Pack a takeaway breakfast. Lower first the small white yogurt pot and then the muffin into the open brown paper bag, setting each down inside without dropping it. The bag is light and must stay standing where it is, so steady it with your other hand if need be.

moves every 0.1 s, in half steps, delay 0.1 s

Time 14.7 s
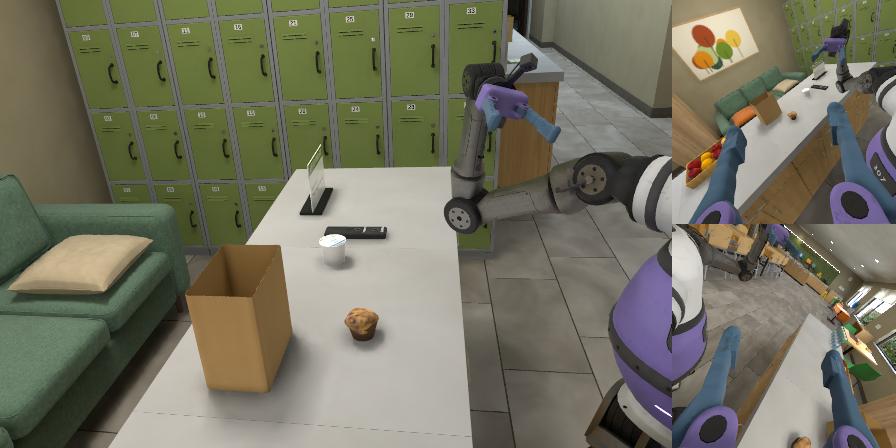C525 R576567468510521403406470484100e569634537 L607549367432517572573509567100e665613302

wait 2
R498500499
R495498497501500498500
R490496493502500497500e493490500
R486494488502500497500e488488497
R483494486503500495500e488484497
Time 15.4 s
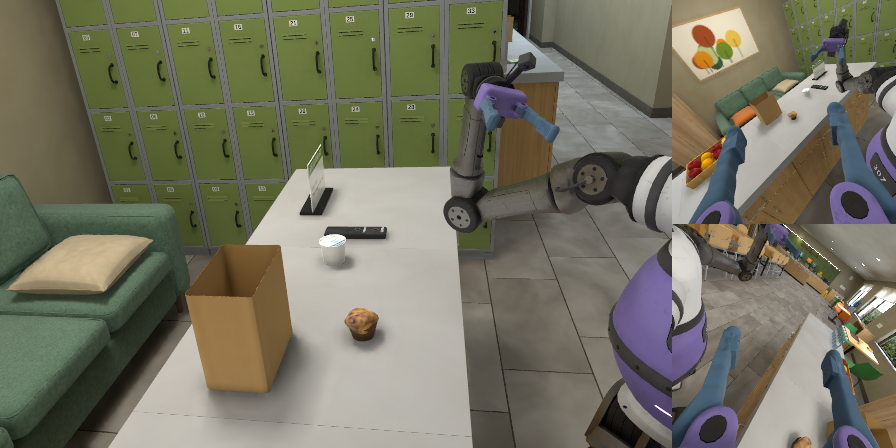C525 R574566467510522403406471484100e568632537 L607549368432517571573509567100e665613302

R481494485506500494500e488482499
R476492482506500494500e486478500
R471492478507502493500e486476503
R468494476507502493500e486474500
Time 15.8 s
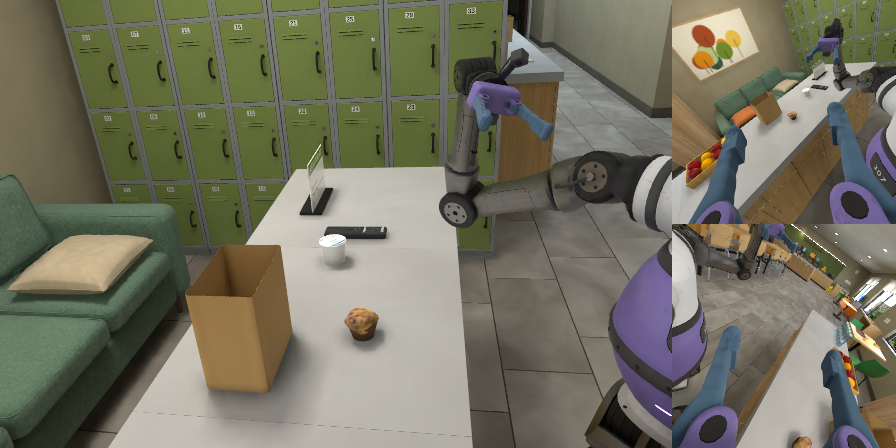C525 R569565463511525404405476482100e565627537 L607549368432517571573509567100e665613302

R465494474508504491500e484472499
R460496473509506490500e486468500
R454500471511510491500e487466501
R450504471514512490500e489464502
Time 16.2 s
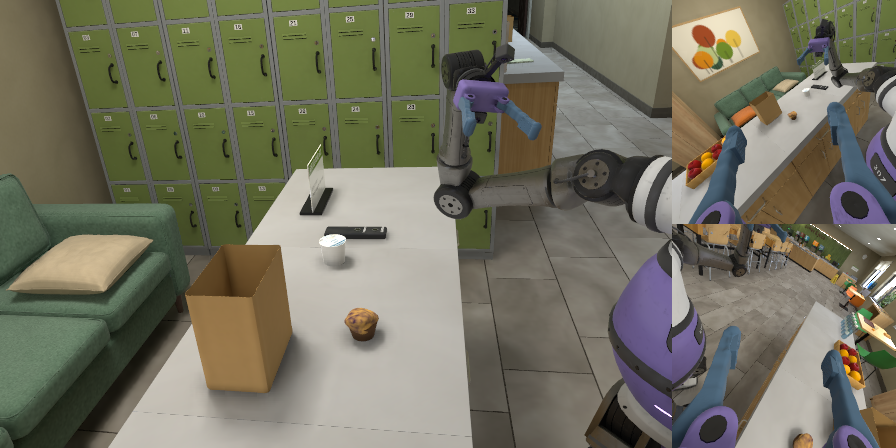C525 R561564457510532406403484484100e562620537 L607549367432517571573509567100e665612302

R445506470514512490500e493460507
R440510474515516488500e496460509
R434514480515520488500e496462507
R430518486515522488500e498460506
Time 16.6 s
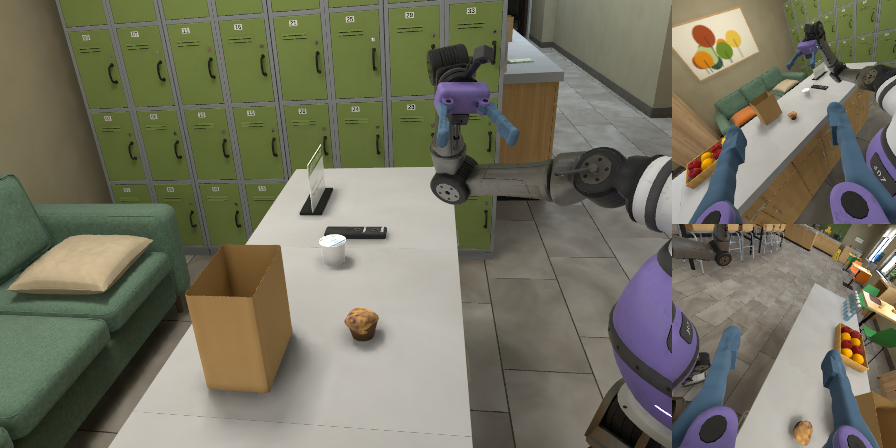C525 R548566451504542409400494493100e561611539 L607549367432517571573509567100e665613302

R425524493517524490500e505460513
R420530501517528490500e507460512
R417534512517530490500e508466513
R414538524517532490500e514466519
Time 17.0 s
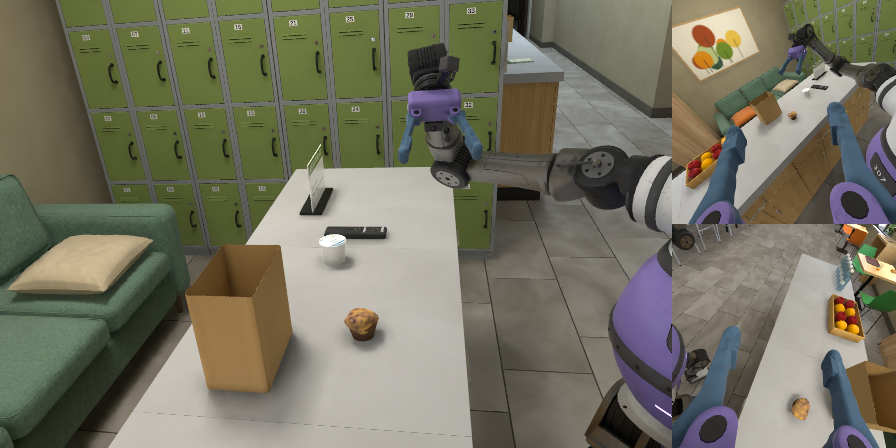C525 R531572450491554416401503512100e562603541 L607549368432517572573509567100e665613302

R412542537517534490500e519468522
R413546550515536488500e523472523
R416550564515538488500e528474523
R420552576517538490500e528478523
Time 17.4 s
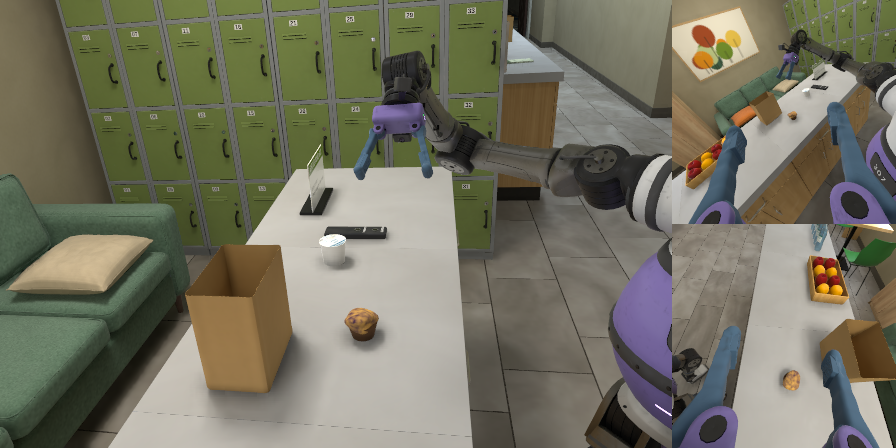C525 R512581459477565427408508537100e567596546 L607549367432517572573509567100e665613302

R425554587515538488500e528478523
R431556596514538490500e530486523 Le499500502
R441558602514538490500e532490524
R449560611512538489500e534492525
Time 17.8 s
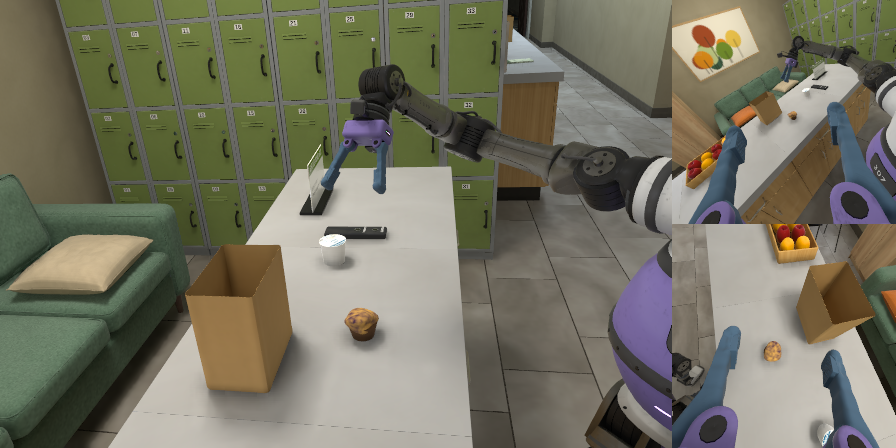C525 R496593479464574443423510563100e573593551 L607549368432517572573509567100e665612301

R460566613511536488500e530502520 Le502500501
R468564611509534490500e528506519
R476564607511532488500e529504517
R486564604511530488500e528506516
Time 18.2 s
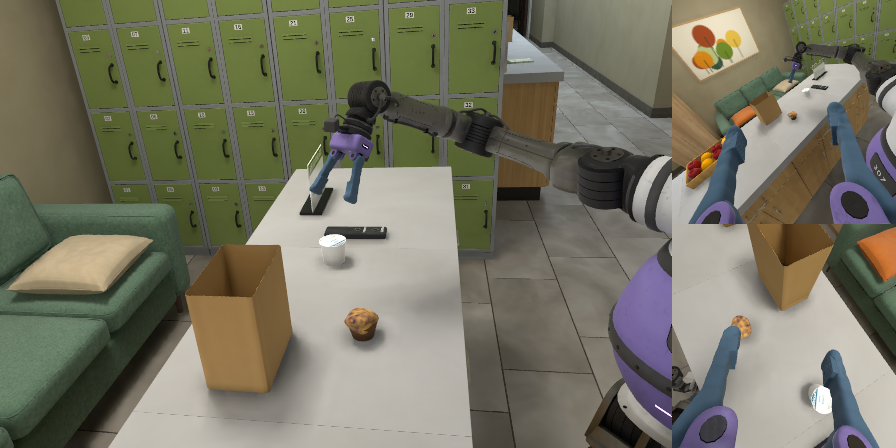C525 R488607504458581460443511582100e580593555 L607549368432517572573509567100e665613302

R493562596509528490500e526510515
R500558589507526490500e523510513
R504554580507522490500e521512512
R506548569506518492500e518510510
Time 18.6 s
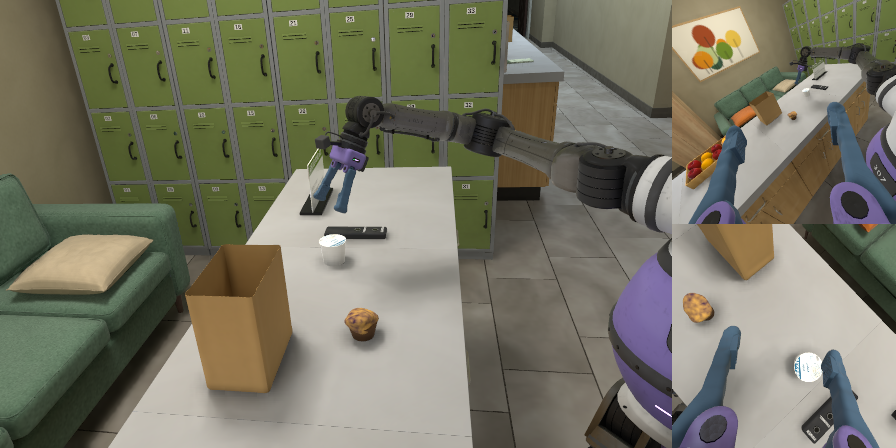C525 R487620524458587473462510592100e585596558 L607549368432517572573509567100e665613302

R507544561504516493500e516508508
R510538550504514493500e512508508
R509530540503512492500e510508507
R507522529501508496500e505504503
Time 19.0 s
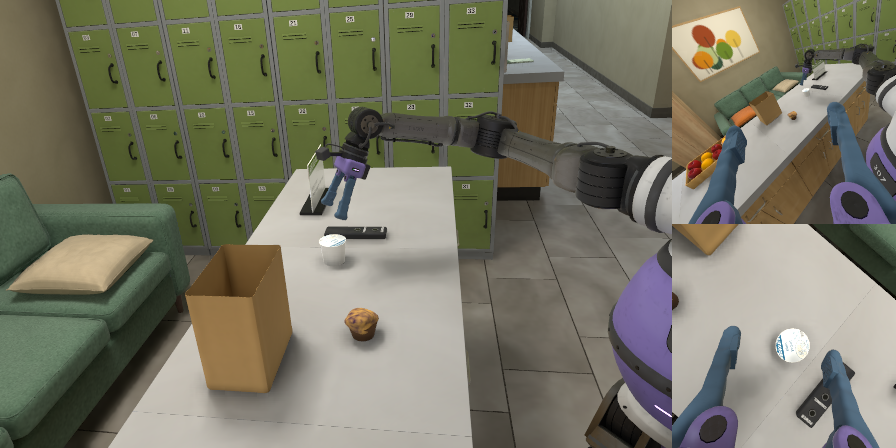C525 R488630537460590481473509596100e588597559 L607549368432517572573509567100e665612302

R505516518502504497500e505502503
R502506508e502500501
Re500500500
R500500500
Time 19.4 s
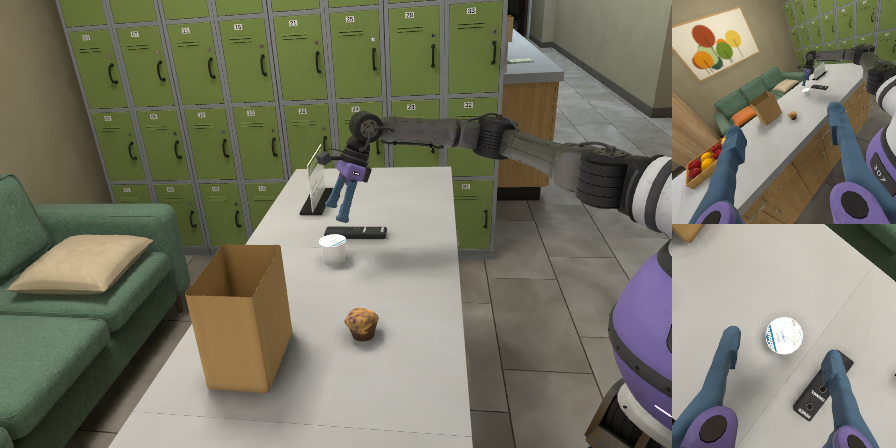C525 R489632540461591483476508597100e589598559 L607549367432517572573509567100e665613302

hold
hold
R497526498500500500488
R492552494
R487570494
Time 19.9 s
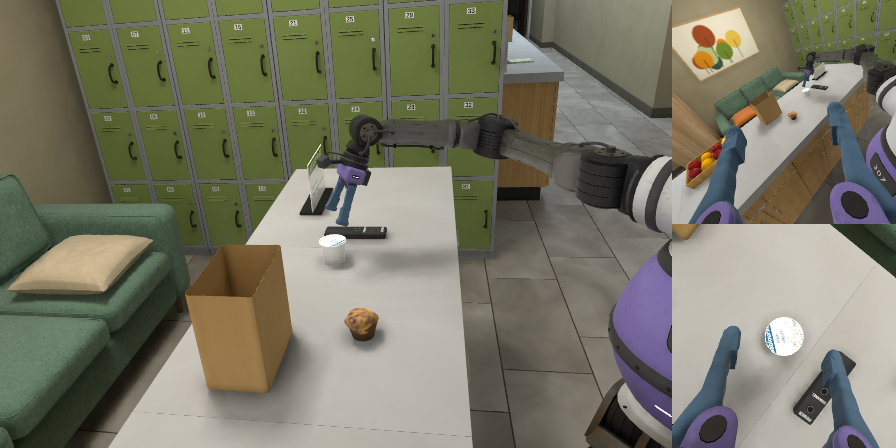C525 R488638540462591483476508597094e589597559 L607549367432517572573509567100e665613302

R484574492
R486560493
R491540496500500500500
R496520499
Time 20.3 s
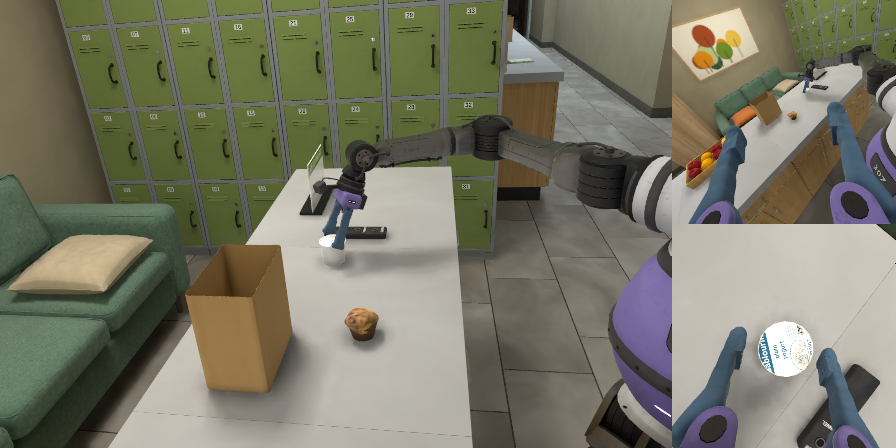C525 R485651538462591483476508597088e586597558 L607549367432517572573509567100e665613302

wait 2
R500498500500500500492
hold
R500500500
hold
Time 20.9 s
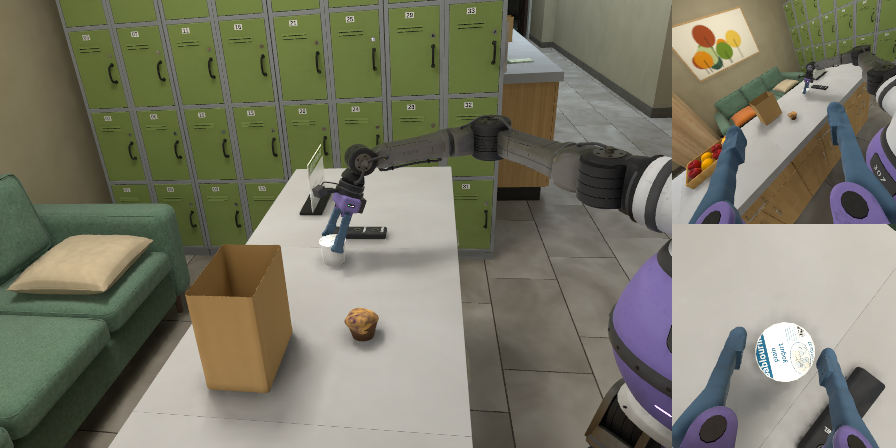C525 R485652538462591483476508597081e586597558 L607549368432517572573509567100e665613302

R501500498500500500484
hold
R500500500
hold
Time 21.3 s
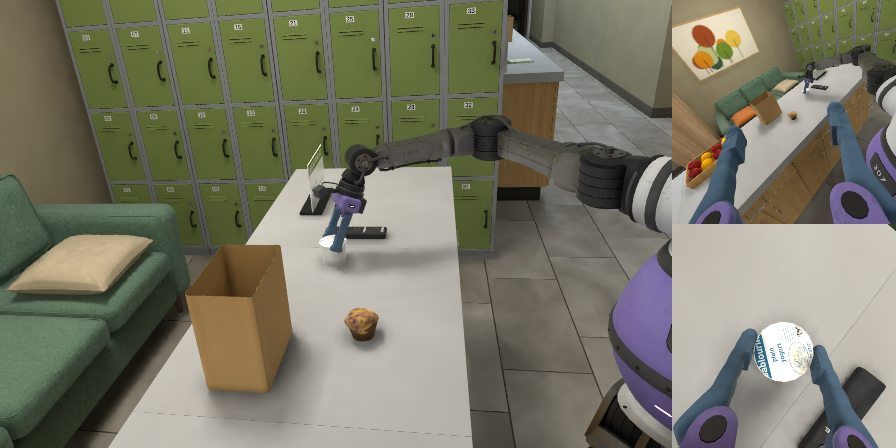C525 R485652538462591483476508597065e586597558 L607549367432517572573509567100e665613302

hold
hold
R500472500
R500442500e497504501
R498416496e495504497
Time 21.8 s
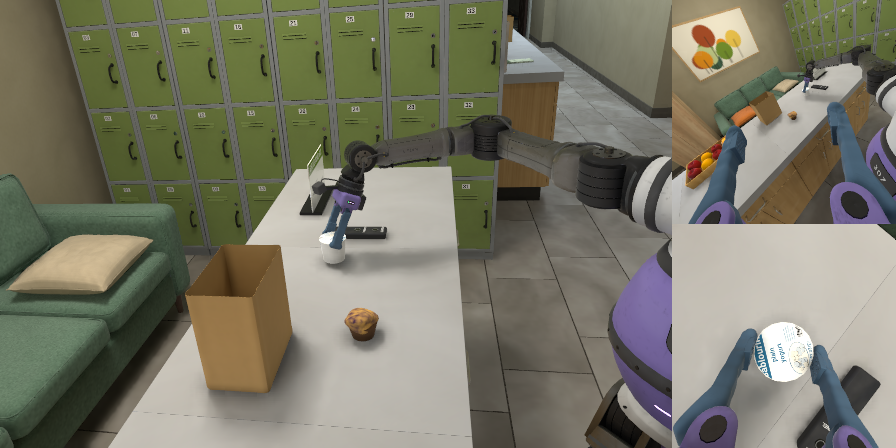C525 R485646538462591483476509597065e586597558 L607549368432517571573509567100e665613302

R496402492499500502500e487502494
R493396486496500502500e480500491
R490398476495500504500
R484402463497500505500
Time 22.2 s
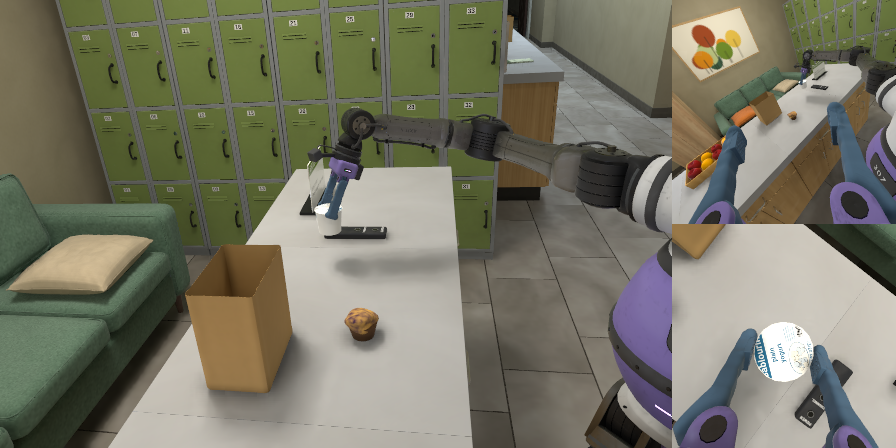C525 R484623535460590480476510596065e582597556 L607549368432517572573509567100e665613302

R478408451497500505500
R471418439495498504500
R467428432494498506500
R463438422496500507500
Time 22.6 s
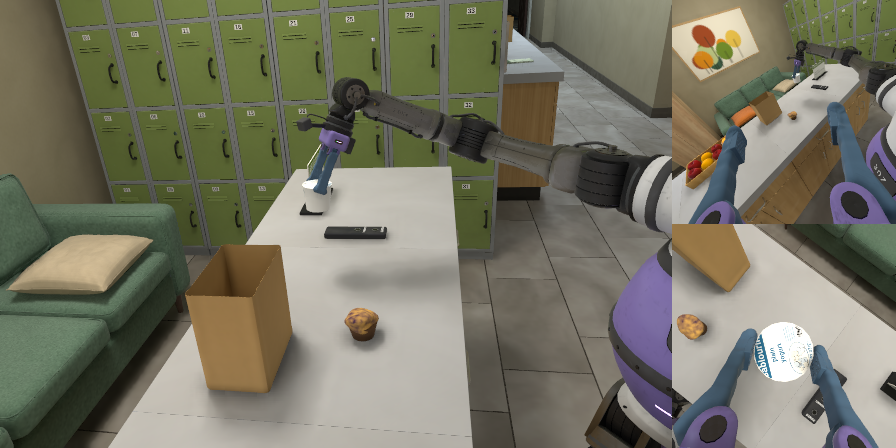C525 R478605522457587477475513596065e571595549 L607549368432517571573509567100e665613302

R462446417497500505500
R461456411495500504500
R459468407494498506500
R456476405496498507500
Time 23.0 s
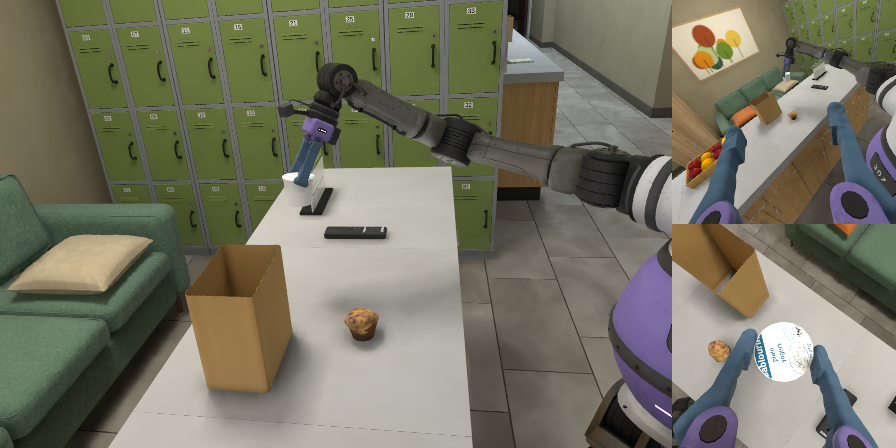C525 R469595503455585474474516595065e559592538 L607549368432517571573509567100e665612302

R456480405496500507500e458484445
R457486403494500506500e462480445
R457492403494500506500
R457496403496498507500
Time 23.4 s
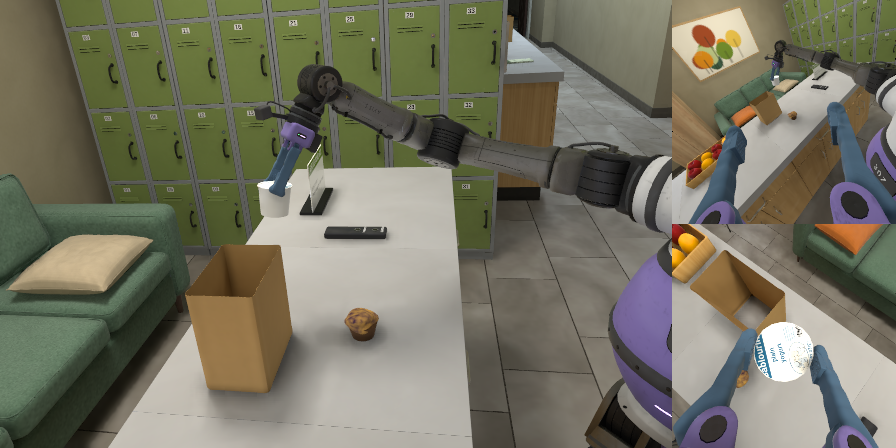C525 R459592482452582470473518594065e549588525 L607549368432517571573509567100e665612302

R457498403496498507500
R455498402494500506500
R457500403494500506500
R457500406497500505500
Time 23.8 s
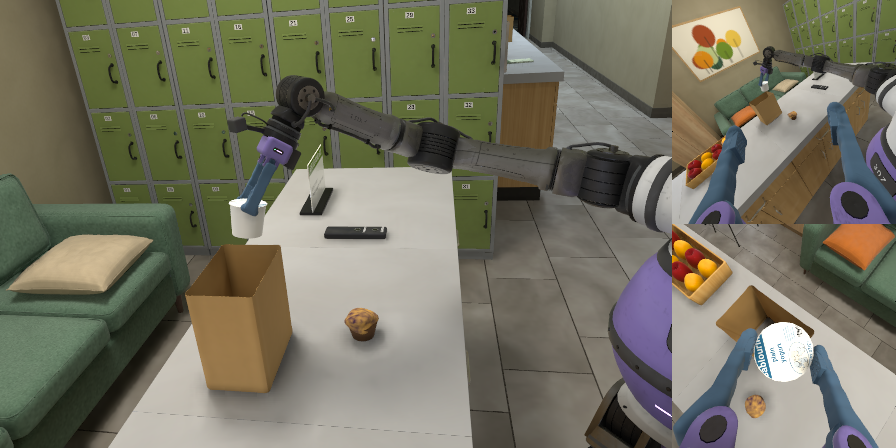C525 R450592460449579467471521594065e542586509 L607549367432517571573509567100e665612302

R458502409497500505500
R465508426
R477514448
R488510475
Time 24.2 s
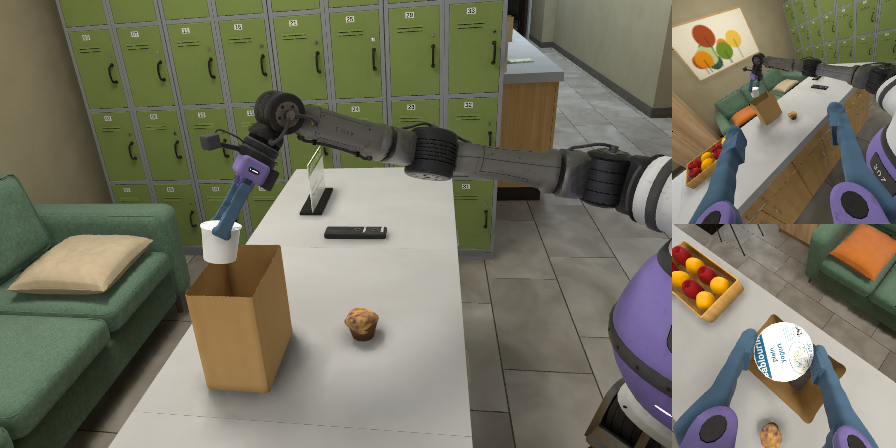C525 R442594444448578466471522593065e539583492 L607549367432517571573509567100e665612302

hold
hold
hold
hold
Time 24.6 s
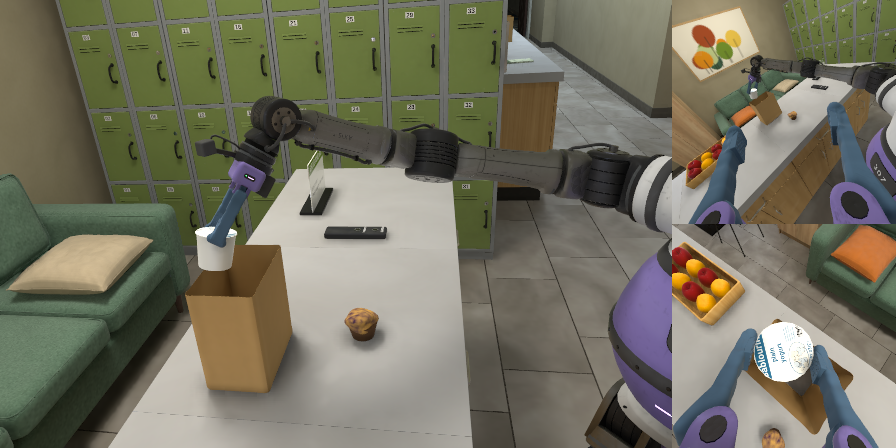C525 R442595443447578466471521593065e539583491 L607549367432517571573509567100e665612302

R503522499502498494500
R506548499505496489500
R503570499502496487500
R498582503497500486500
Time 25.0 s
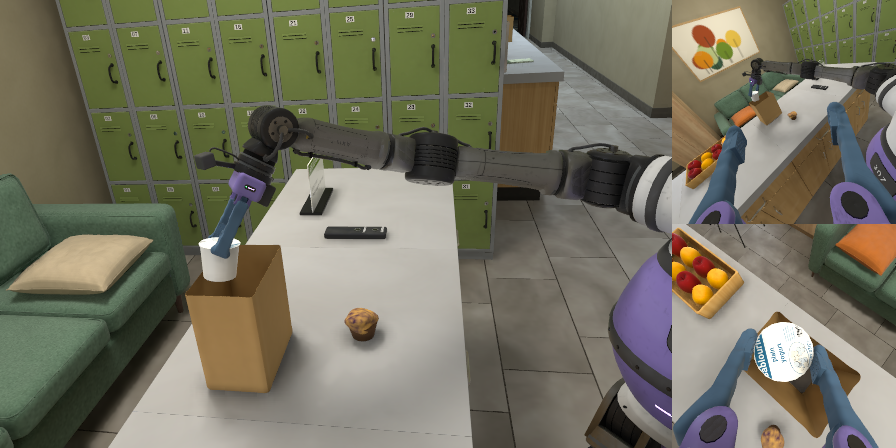C525 R442604443453582466470522593065e538586489 L607549367432517572573509567100e665613302

R496588507496500488500
R495586504495500489500
R492572504497500491500
R491556503496498492500
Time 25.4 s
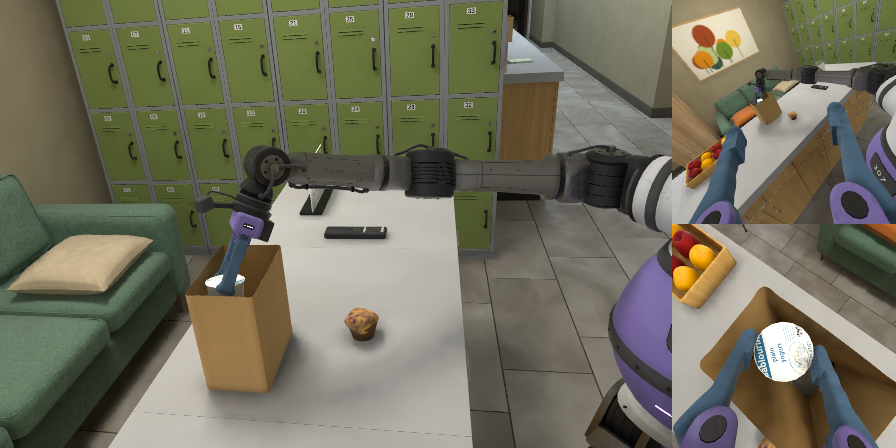C525 R441622444460584464473527592065e538593487 L607549368432517571573509567100e665612302

R492546502496498495500
R494544501498500496500
R497542501505500496500
R502544501511498498500
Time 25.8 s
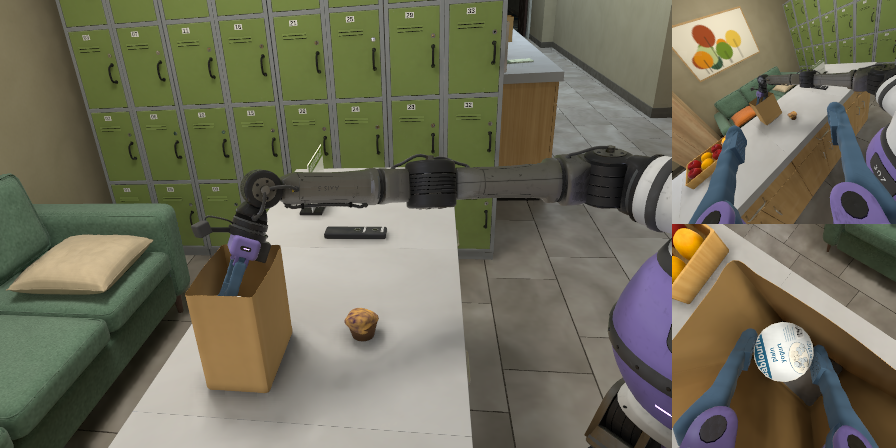C525 R440633444464586463473529592065e537595481 L607549368432517571573509567100e665612302

R505544496517496500500
R506546499522494503500
R506550499518488502500
R507554500511484502500
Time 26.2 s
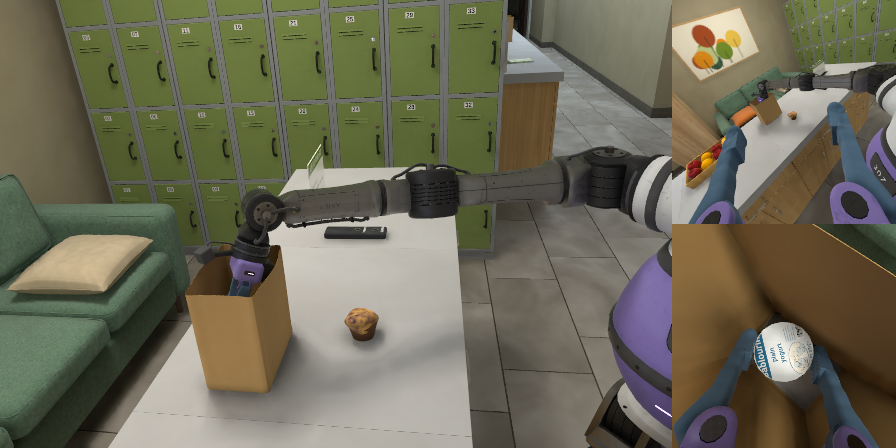C525 R441643444465590472467516593065e537599479 L607549367432517572573509567100e665612302

R506546499504484501500
R502532501502488501500
R501514498500492500500
R502506501500496500507
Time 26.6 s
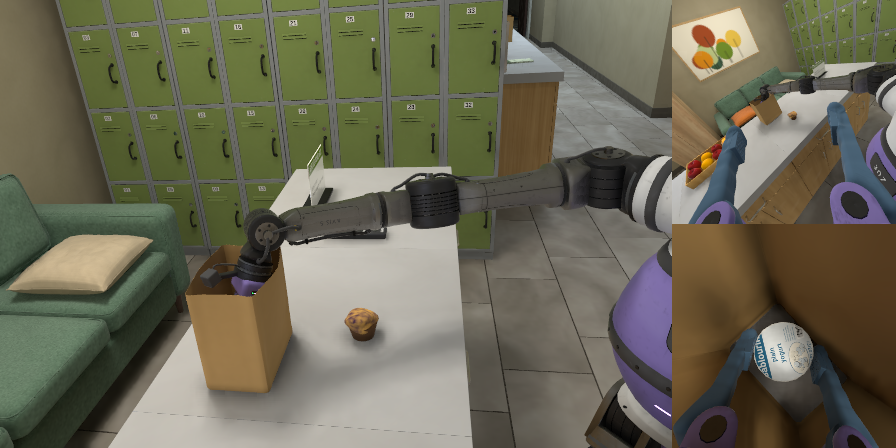C525 R441651444467590471459514590065e538602478 L607549367432517571573509567100e665612302

hold
R501502503
hold
R500496500500502500500
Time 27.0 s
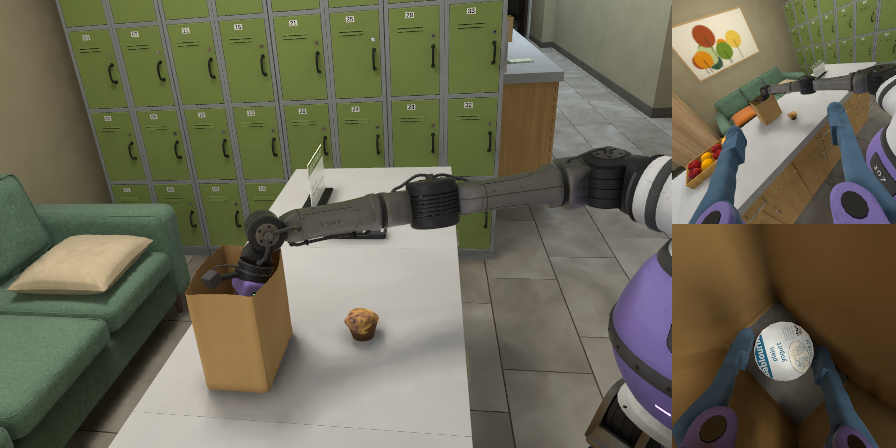C525 R442651444467590471458514590072e538602479 L607549367432517572573509567100e665613302

R498474499498510499500
R496450499496518499500
R493434500487518498500
R493428503481516497500
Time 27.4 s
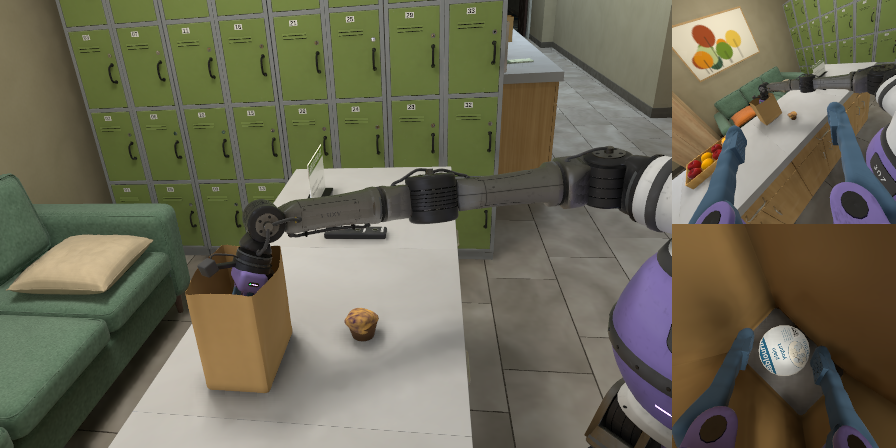C525 R441642444465589470468518593072e537598480 L607549367432517572573509567100e665613302

R496422502479512498500
R500416500485506504500
R508406498494502508500
R515400496502500511500
